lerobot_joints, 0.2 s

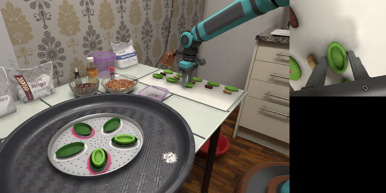R joints 24 7 113 0 59 -9, 626 -249 32, 0 0 -100, 25 97 0, 42. Camera 343 678 449, 45 -76 -46, -87 -50 -2
{"j1.pos": 23.9, "j2.pos": 7.2, "j3.pos": 113.5, "j4.pos": 0.2, "j5.pos": 59.0, "j6.pos": -9.4, "grip.pos": 38}

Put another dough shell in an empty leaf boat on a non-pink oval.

{"j1.pos": 23.9, "j2.pos": 7.2, "j3.pos": 113.5, "j4.pos": 0.2, "j5.pos": 59.0, "j6.pos": -9.4, "grip.pos": 38}
